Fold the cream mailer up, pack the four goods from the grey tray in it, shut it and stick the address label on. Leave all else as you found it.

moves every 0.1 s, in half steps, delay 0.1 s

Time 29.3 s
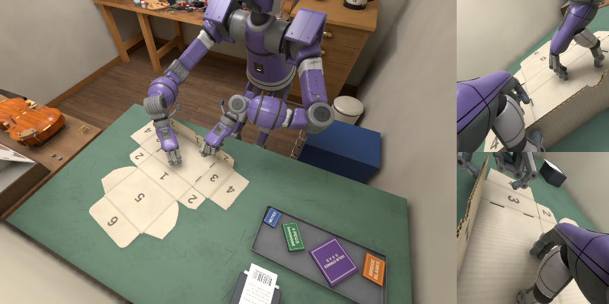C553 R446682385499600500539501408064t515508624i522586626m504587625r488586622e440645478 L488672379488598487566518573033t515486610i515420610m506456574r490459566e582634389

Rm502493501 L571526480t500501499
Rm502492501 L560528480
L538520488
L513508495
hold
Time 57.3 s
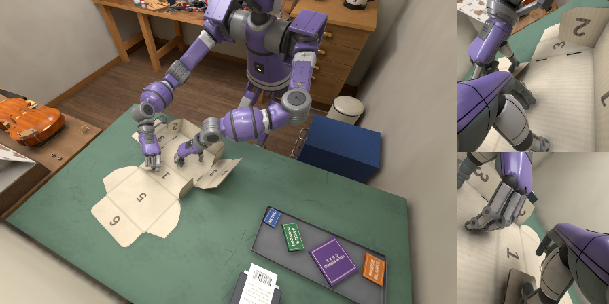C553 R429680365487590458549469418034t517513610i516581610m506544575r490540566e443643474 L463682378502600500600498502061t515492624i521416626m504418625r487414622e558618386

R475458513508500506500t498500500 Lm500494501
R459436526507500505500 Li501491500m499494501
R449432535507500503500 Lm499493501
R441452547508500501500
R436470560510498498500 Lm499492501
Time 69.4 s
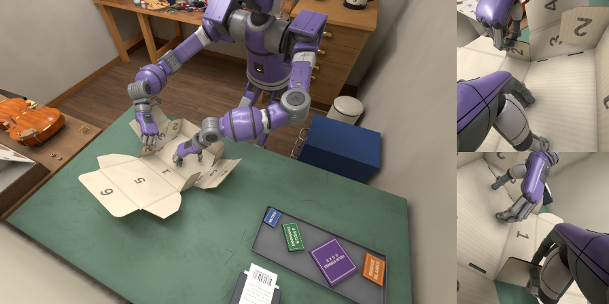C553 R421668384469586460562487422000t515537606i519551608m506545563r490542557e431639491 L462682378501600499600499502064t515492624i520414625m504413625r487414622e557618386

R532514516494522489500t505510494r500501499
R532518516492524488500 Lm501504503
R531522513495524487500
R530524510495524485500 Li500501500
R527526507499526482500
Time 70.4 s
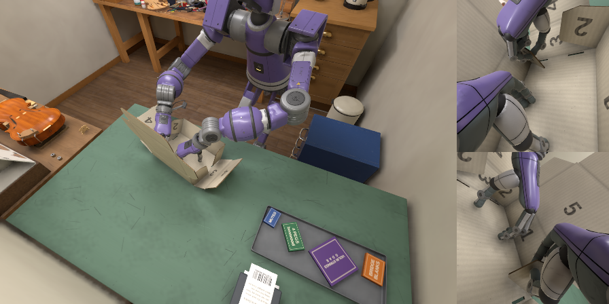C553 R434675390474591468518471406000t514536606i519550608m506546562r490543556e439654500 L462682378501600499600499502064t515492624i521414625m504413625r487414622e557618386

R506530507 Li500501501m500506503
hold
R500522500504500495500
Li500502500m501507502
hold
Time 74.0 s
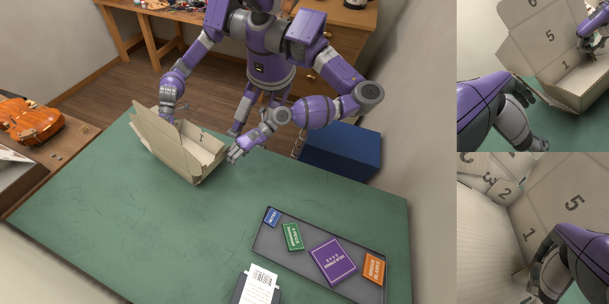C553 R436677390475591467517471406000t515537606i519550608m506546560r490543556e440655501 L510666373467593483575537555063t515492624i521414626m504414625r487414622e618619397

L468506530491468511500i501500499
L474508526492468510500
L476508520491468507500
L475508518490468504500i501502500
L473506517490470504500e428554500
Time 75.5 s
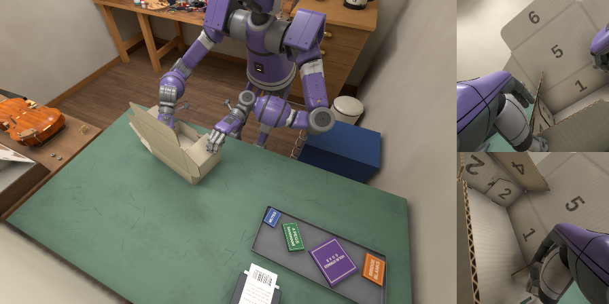C553 R436677390475591467517471406000t515537606i519550608m506546560r490543556e440655501 L489663381466582454549557566065t514494624i520414625m504414625r487414622e589642395

L483514499501532477500t502497501
L486518498503528473500t502496501i503502501
L486520498502524470500i503503501
L488522497500522468500i503504501
L488524497499520465500t501496500i502505500
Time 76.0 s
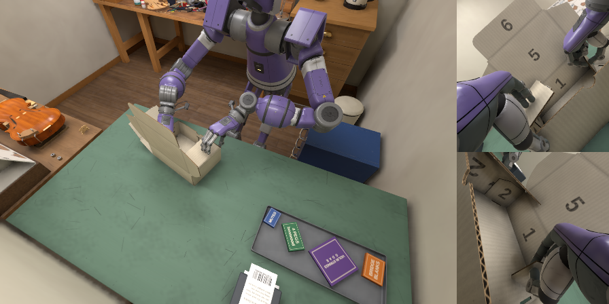C553 R436677391475591467517471406000t515537606i519550609m506546560r490543556e440655501 L486665381472588461573545551065t515493625i521411626m504414625r487414622e590634391

L491526496498514464500i501506500
L491528496496510464500i500505500m500501500e459476485
L492530494494506463500t499497499i499503500
L492532492490500461500
L497532492489498463500i499498500m501502501
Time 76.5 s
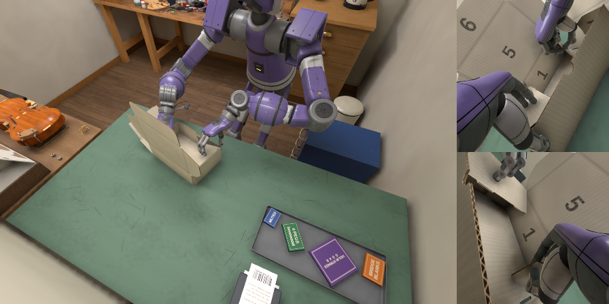C553 R436677391475591467517471406000t515537606i519550609m506546560r490543556e440655501 L485669382494591460588524541062t517492625i523417626m504413625r487414622e581628387

L498528490490498468500t499498500i499497500m501503501
L500522489494498478500t499498500
Lt498499500m500503500
Lr500502500
hold
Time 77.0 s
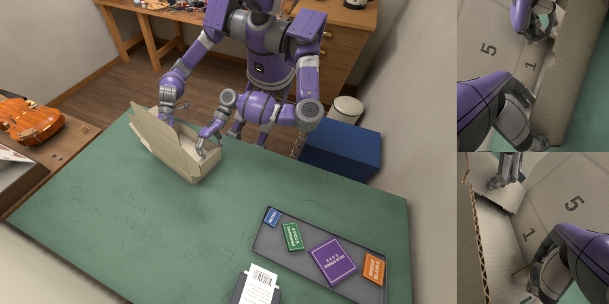C553 R436677391475591467517471406000t515537606i519550609m506546560r490543556e440655501 L485672382513587453590509542062t516491624i521415626m504414626r487413621e571628387

L502510490503500497500t498501501i500498500m500501500r501500500
L499516487514492493500r501500501
L497522481523486486500m499500500
L497522481528484484500t499500500m500499500
L499520482526486485500m500498500
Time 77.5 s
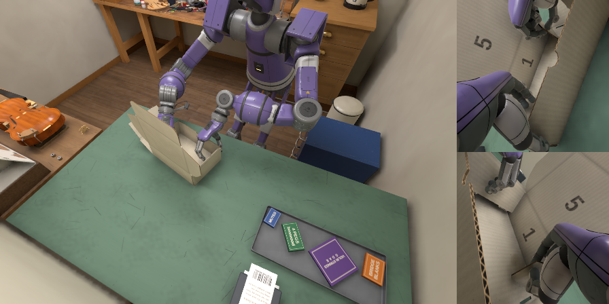C553 R436677391475591467517471406000t515537606i519550609m506546560r490543556e440655501 L485674381519591462588501547065t514494625i521413626m504415625r489411622e569628387

L512516488517502485500r498503500e500486496
L524514490507518488500t501500500m500501500r498503500
L531512489503530488500t501496500i499502500
L528512486502534490500t501500500i499500500m500499500
R498544504 L520512478502532490500m500499500r498510501
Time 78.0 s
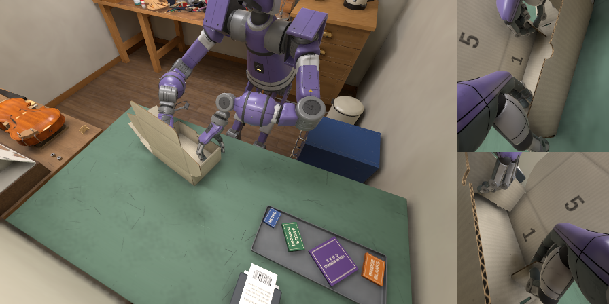C553 R436677391475591467517471406000t515537606i519550609m506546560r490543556e440655501 L487675381523591466593489534064t514492625i521414626m504413625r489404621e571625386

L514512471500530489500i500499500r498512501
L510512465498530490500r499512501
L507512462497530492500r498512501
L506510459498530495500r498510501
L506508459497532497500r497509501
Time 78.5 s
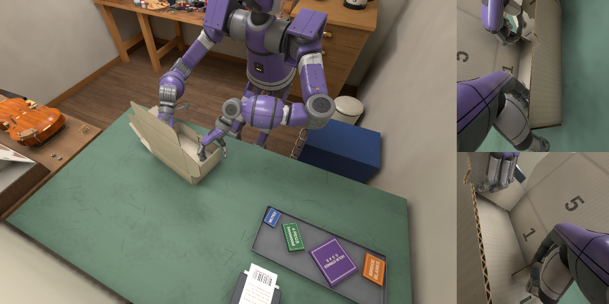C553 R436677391475591467517471406000t515537606i519550609m506546560r490543556e440655501 L489676376515589458599485505066t515493625i521413626m504413625r488411621e578623385

L505508461496532498500r498509501e523480497
L505508463498530499500
L503506462498530499500
L502504464496530498500
L500504463496530500500r499505500
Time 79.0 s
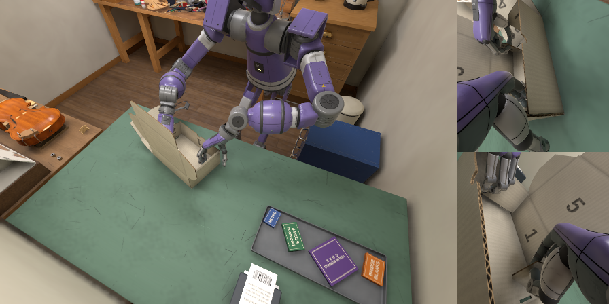C553 R436677391475591467517471406000t514537606i519550608m506546560r490543556e440655501 L488676370501588452596485475066t515493625i521413626m504413625r487415622e583619385

L498504464495530502500
L496502464490530502500r499504500
L494502463486530503500r499503500
L493502465483530504500r499502500
L495504465479530504500r500501499
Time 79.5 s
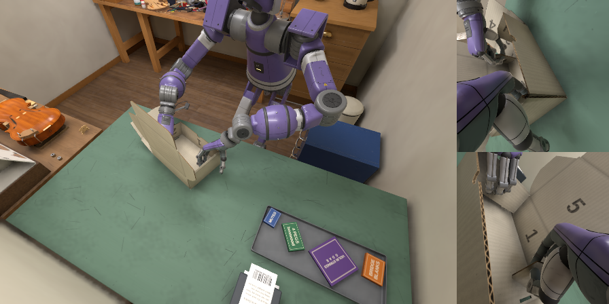C553 R436677391475591467517471406000t514537606i519550608m506546560r490543556e440655501 L487676364485584447585484449067t515493625i521411626m504412625r486416622e584617384

L495506470477522503500r500500499
L496508472476514501500i500504500r501499500
L499516476476506496500i500506500m500502500r501497500
L503526477477502493500i500508500r501496500
L507530479483500489500
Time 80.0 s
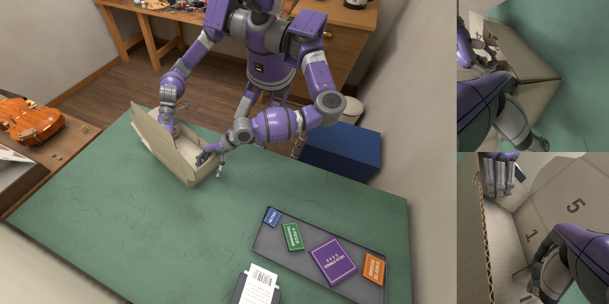C553 R436677391475591467517471406000t514537606i519550608m506546560r490543556e440655501 L485677360474572435576473440069t515493625i521408625m504411625r487415621e585618385

L508528482488498488500i501510501m500503500
R497536501 L508526482491498490500
R496530500 L505526483494500493500i502511501
R496522498 L504524484493500495500
R495512496 L504526484493498497500i503509501
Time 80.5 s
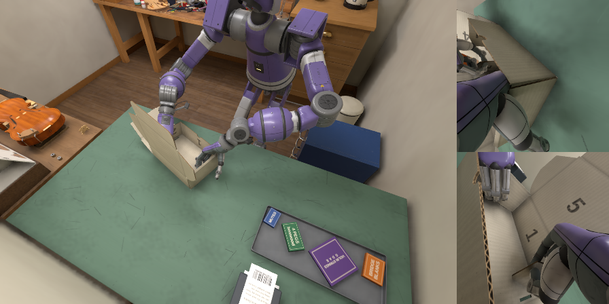C553 R436677391475591468517472406000t514537606i519550609m506546560r490543556e440655501 L484679360477569431574467441066t515493625i519412625m504414625r487412621e582619385

R495506496 L504526484493498497500i503508501m500499500
R495502496 L505524483493500497500
R495500496
L510524482i503503501
Li504501501
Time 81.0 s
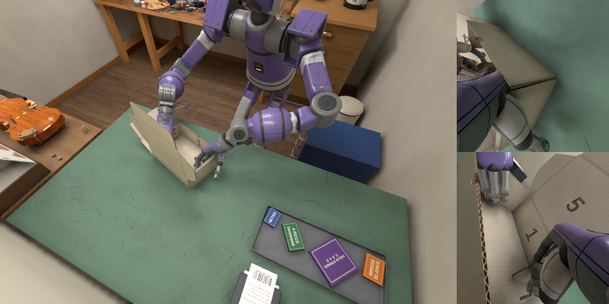C553 R435677391476592469516473405000t515537607i519550609m506545561r490543556e440655500 L483679361475567431574467441063t515493625i520417625m504413625r487412621e582620385

Li504500501
L510524482i504499501
L510530480486500498500i504498501
L510534476480502502500
L512536477483502499500i504496501
L515538480
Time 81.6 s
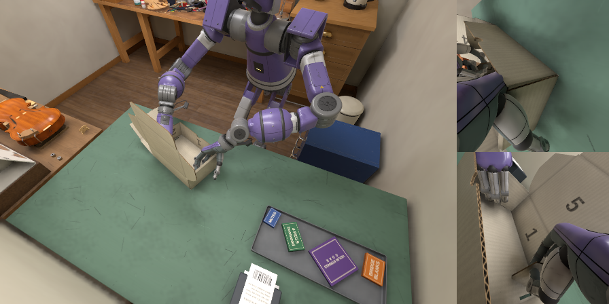C553 R435677391476592469516473405000t515537607i519550609m506545562r490543556e440655500 L482679360472563428574466442063t515493625i522417626m504413625r487412621e583621385

Li503495500e506512502
Li503494500
Li503493500
Li503492500
Li503492500
Li503491500
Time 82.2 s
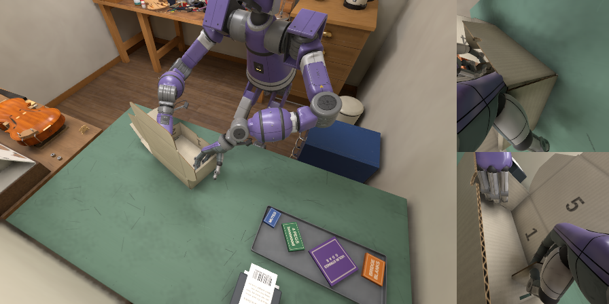C553 R435677391476592469516473405000t515537607i519550609m506545562r490543556e440655500 L482679360473563427573465442064t515493625i521416625m504413625r487412621e582620385

Li504490500
L513538479483502504500
L511538479480504507500i504489500
L513540479i503489499
hold
Li504490499
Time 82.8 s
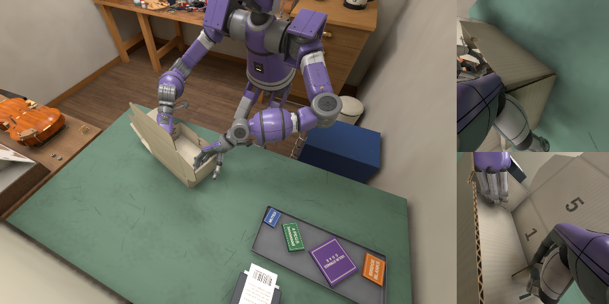C553 R435676391476592469516473405000t515537607i519550609m506545562r490543556e440655500 L482678360471559425574464443065t515493625i521414625m504413625r487412621e583621385

hold
hold
R500510496 L514534482500500500500t500501500
R500514496 L514526482508496497500
R499518497 L513514484517494496500t501501499
R498524499 L512502488524494495500
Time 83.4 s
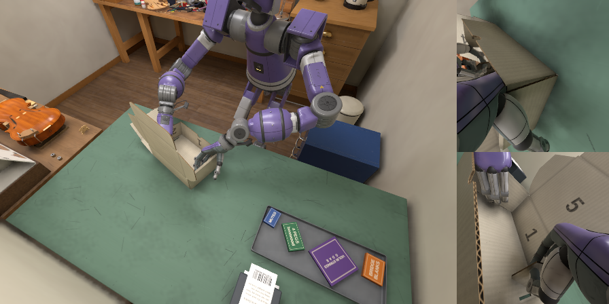C553 R436677391476592469516472405000t515537606i519550609m506545562r490543556e440655500 L482679360472562426574465443066t515494625i520413625m504413625r487412621e583620385

R497530501 L510492491528494494500i506493500
R498536504 L506486496529494493500i505497500
R498540506 L503482499526496494500t499500501i503500500
R498542506 L498484499521498496500i498506501
R498544504 L497490497512498498500i496507501
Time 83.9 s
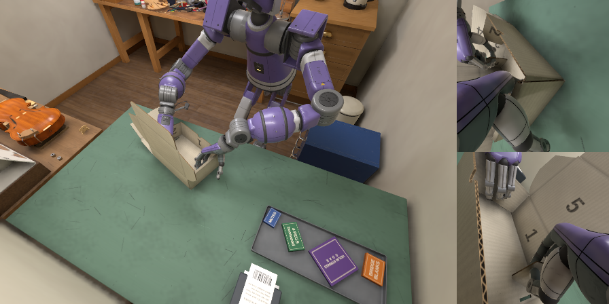C553 R436677390475591468516471406000t515537606i519550609m506546561r490543556e440656501 L485677360481579441577475441072t516494624i525405625m504411625r487412621e581616384

R498544504 L498498495t500499500i496506500m501503500
Li498505500
Li499505500m500501500
Li499504500
L496504494502500496500i499504500
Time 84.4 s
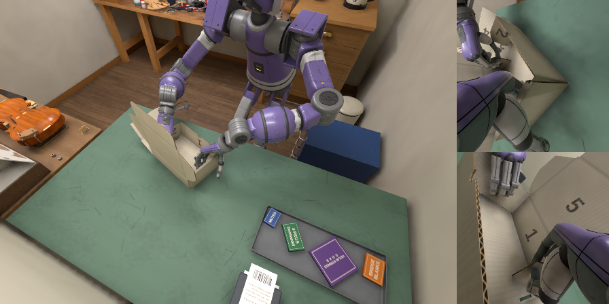C553 R436677390475591467517471406000t515537606i519550609m506546561r490543556e440656501 L485675360482583447577478440067t515494624i521411625m504413625r487412621e581615384

L491508485506500485500i499504500
L486510477512502472500
L482514471514502467500i500504500
L483512469513500469500
L492510473509498478500i500505500e439488507
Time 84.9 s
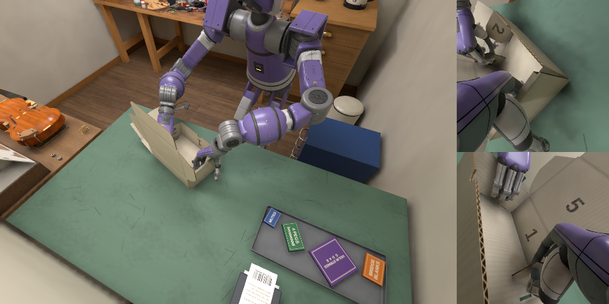C553 R436677391475591467517471406000t515537606i519550609m506546561r490543556e440656501 L483677357494588453572471437067t515493624i520411625m504413625r487412621e570614384

L504504476
L510500480497502507500
L512498486492506520500i500507500
L511496489487506527500
L508496492483508530500i500510500m500504499
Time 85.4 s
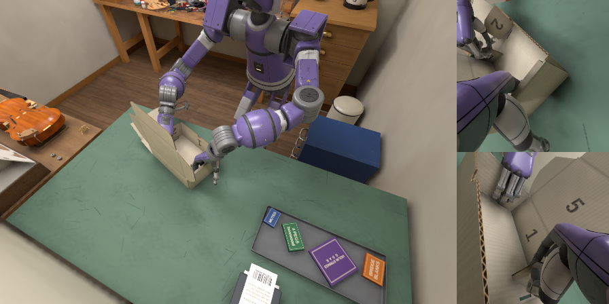C553 R436677391475591467517471406000t515537606i519550609m506546561r490543556e440655501 L483677354496589455570471435070t515493624i521408625m504409626r487412621e567613384

L505500498481508531500i499512501m500505499
L502502501480506528500m500506499
L501504498479506519500i499512501
L500510494478506512500i499512500
L500518489480504502500m500503500
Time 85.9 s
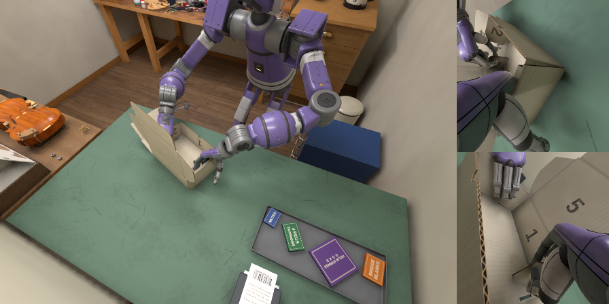C553 R436677391475591467517471406000t515537606i519550609m506546561r490543556e440655501 L483676355473577442572477435067t515493624i521411625m504413625r487412621e580617384

L503526488481502494500i499511500
L506532485484502491500
R499542502 L507536483487500490500m500498501
R498536499 L509534484490500494500
R499528497 L506536485i500506500m500497500
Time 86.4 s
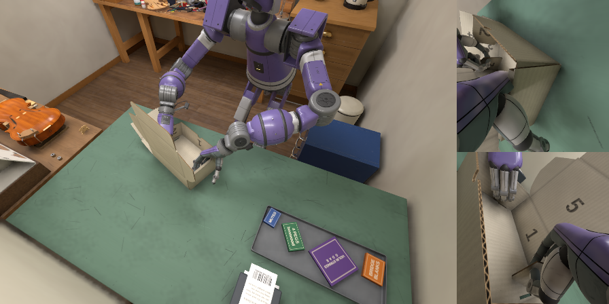C553 R436677391475591467517471406000t514537606i519550609m506546561r490543556e440655501 L482677355473570434570467437063t515493624i520416625m504415625r487412621e579617384

R497520497 L505536487491502501500i501505500
R497512497 L504536486i501504500
R498506495 L505536487489502500500i501502500e504508502
R496502494 L505534487488502502500i501501500
R498502495 L507532488i501499500
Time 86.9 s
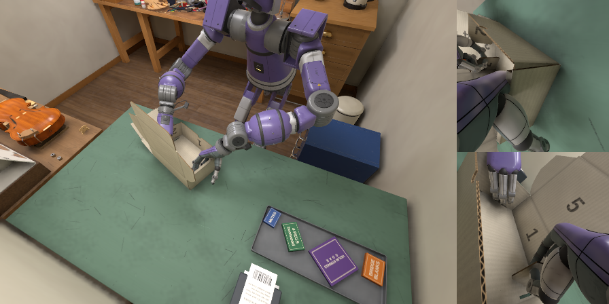C553 R436677391476592469516473405000t515537606i519550609m506546561r490543556e440655500 L481678355473569433570465437063t515493624i521418625m504412625r487412621e578617384

Li501498500
Li500497500
Li500497500
Li500497500
L510530487492504503500i500496500
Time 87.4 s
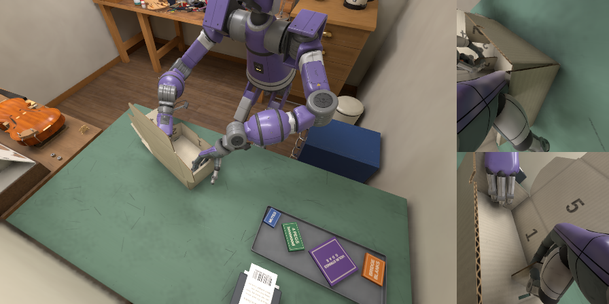C553 R435676391476592469516473405000t515537606i519550609m506545562r490543556e440655500 L481679355474568432570464438064t515493624i521416625m504412625r487412621e578617384

L509536484486508507500i500496500
L510540482481508509500i500496500
L511542483484506506500i500497500
R498506495 Li500497500
hold
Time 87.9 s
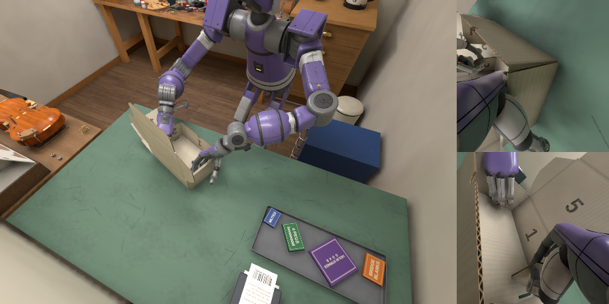C553 R435676391476592469516473405000t515537606i519550609m506546562r490543556e440655500 L480678355471564429569463438066t515493624i521414625m504412625r487412621e579618384

hold
hold
Rt503507496i502493495 L512538488496504505500i501496500
Rt500502499i500498499 L507536494502502505500
R497504497t500499500i500501500 L504534500507500505500
Rt500498500i500502500 L500530504507500503500i503493499
